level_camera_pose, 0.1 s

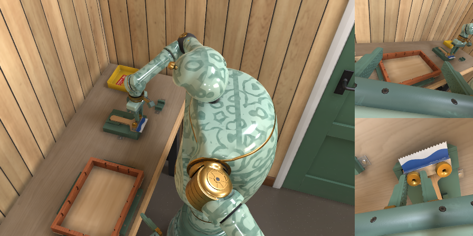R -171 1220 1077, 0 100 0, -41 0 -91, 24. L -143 1009 439, -63 15 77, 77 -3 64, 110. Base. Camera 2138, 0 75 66, 100 -1 0
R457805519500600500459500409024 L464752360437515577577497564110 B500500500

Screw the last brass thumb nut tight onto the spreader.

R457805519500600501421501439000
